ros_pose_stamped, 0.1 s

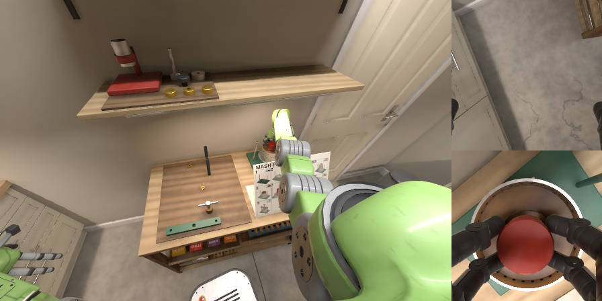R 658 -563 1007, 19 -17 -97, -70 -72 0, 34, tips 19 -26 146, 18 24 146, -18 24 146, -18 -26 146. L 421 539 1076, 27 6 -96, -49 -85 -19, 126, tips 18 74 147, 18 -74 147, -18 -74 147, -18 74 147. Base. Head -21 46. Camera 110 -29 1679, 65 -25 -72, -36 -93 0
right_pose: {position: {x: 0.6579, y: -0.5626, z: 1.0074}, orientation: {x: 0.919, y: -0.373, z: 0.120, w: 0.046}}
right_gripper: {position: 0.0340}
right_thumb: {thumb_x: 0.0189, thumb_y: -0.0259, thumb_z: 0.1457}
right_index: {index_x: 0.0184, index_y: 0.0240, index_z: 0.1458}
right_middle: {middle_x: -0.0184, middle_y: 0.0241, middle_z: 0.1458}
right_ring: {ring_x: -0.0184, ring_y: -0.0261, ring_z: 0.1459}
left_pose: {position: {x: 0.4212, y: 0.5387, z: 1.0765}, orientation: {x: -0.955, y: 0.263, z: -0.122, w: 0.067}}
left_gripper: {position: 0.1261}
left_thumb: {thumb_x: 0.0184, thumb_y: 0.0740, thumb_z: 0.1466}
left_index: {index_x: 0.0184, index_y: -0.0741, index_z: 0.1465}
left_middle: {middle_x: -0.0184, middle_y: -0.0741, middle_z: 0.1465}
left_ring: {ring_x: -0.0184, ring_y: 0.0741, ring_z: 0.1465}
base: {forward: 0.0000, left: 0.0000, turn_left: 0.000}
head: {pan: -0.366, tilt: 0.802}

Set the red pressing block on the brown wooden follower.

right_pose: {position: {x: 0.6578, y: -0.5626, z: 1.0074}, orientation: {x: 0.919, y: -0.373, z: 0.119, w: 0.046}}
right_gripper: {position: 0.0430}
right_thumb: {thumb_x: 0.0189, thumb_y: -0.0319, thumb_z: 0.1457}
right_index: {index_x: 0.0184, index_y: 0.0310, index_z: 0.1458}
right_middle: {middle_x: -0.0184, middle_y: 0.0311, middle_z: 0.1458}
right_ring: {ring_x: -0.0184, ring_y: -0.0311, ring_z: 0.1459}
left_pose: {position: {x: 0.4211, y: 0.5388, z: 1.0765}, orientation: {x: -0.955, y: 0.263, z: -0.122, w: 0.067}}
